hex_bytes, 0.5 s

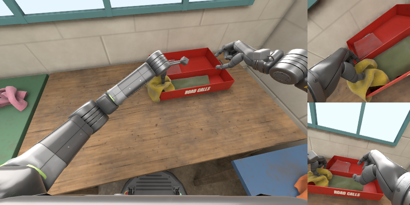R 264 325 440, -49 78 38, 3 -42 90, 22, tips 15 22 124, 16 74 126, 6 44 74, -10 40 66, -21 39 59. L 44 476 500, 13 99 9, 11 7 -99, 25, tips 15 -19 124, 15 -75 125, 6 -43 74, -10 -40 66, -21 -39 60. Base. Head 0 52. Camera 1370, 0 81 58, 100 0 0

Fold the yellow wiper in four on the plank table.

800800800800800800C5D8008008008008008008008008008008008008008008007ED7F884A800800800BC380180280180280480580080080080E801802800800800800800800800800
